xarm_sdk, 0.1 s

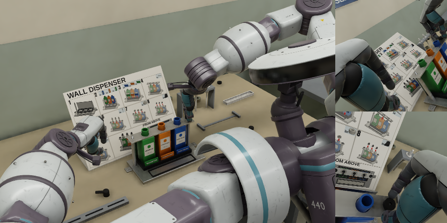R 624 21 960, 0 -1 -100, 95 -32 0, 14, tips 21 34 152, 23 82 155, 9 55 80. L 514 389 1014, 40 -30 -87, -68 54 -50, 4, tips 21 -41 153, 24 -76 155, 8 -54 93. Base. Camera -383 575 1671, 77 -36 -52, -43 -90 -2
right.set_servo_cartesian([623.6, 20.6, 959.6, -180.0, 0.9, 71.2])
right.set_gripper_position(97)
right.move_thumb(21.2, 34.4, 152.5)
right.move_index(23.0, 82.1, 155.1)
right.move_middle(8.9, 54.6, 79.5)
left.set_servo_cartesian([513.9, 388.9, 1013.9, -150.0, 0.5, -127.9])
left.set_gripper_position(30)
left.move_thumb(21.1, -40.6, 153.0)
left.move_index(23.5, -76.2, 155.4)
left.move_middle(8.0, -54.3, 92.6)
base.move(0.0, 0.0, 0.0)

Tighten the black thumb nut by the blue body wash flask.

right.set_servo_cartesian([624.3, 18.7, 958.6, -179.9, 0.2, 96.7])
right.set_gripper_position(90)
right.move_thumb(21.2, 35.4, 152.5)
right.move_index(24.2, 81.8, 155.1)
right.move_middle(8.9, 54.1, 79.0)
left.set_servo_cartesian([514.5, 388.7, 1013.5, -150.1, 0.5, -127.9])
left.set_gripper_position(31)
left.move_thumb(21.3, -41.1, 153.0)
left.move_index(23.4, -76.0, 155.3)
left.move_middle(8.0, -54.3, 92.7)
base.move(0.2, 0.1, 0.0)
